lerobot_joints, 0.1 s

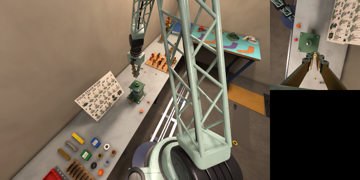R joints -14 42 113 0 24 -133, 715 175 1073, 0 0 -100, 55 83 0, 12. Torso joints 342. Base. Head -2 55. Camera 52 207 1761, 58 -2 -82, -4 -100 0
{"j1.pos": -14.2, "j2.pos": 42.4, "j3.pos": 113.1, "j4.pos": 0.4, "j5.pos": 24.4, "j6.pos": -132.7, "grip.pos": 7, "t1.pos": 342.5, "forward.pos": 0.0, "left.pos": 0.0, "turn_left.pos": 0.0, "pan.pos": -2.2, "tilt.pos": 54.7}

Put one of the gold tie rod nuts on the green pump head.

{"j1.pos": -14.2, "j2.pos": 42.9, "j3.pos": 113.0, "j4.pos": 0.4, "j5.pos": 24.1, "j6.pos": -132.7, "grip.pos": 0, "t1.pos": 342.5, "forward.pos": 0.0, "left.pos": 0.0, "turn_left.pos": 0.0, "pan.pos": -2.1, "tilt.pos": 54.7}
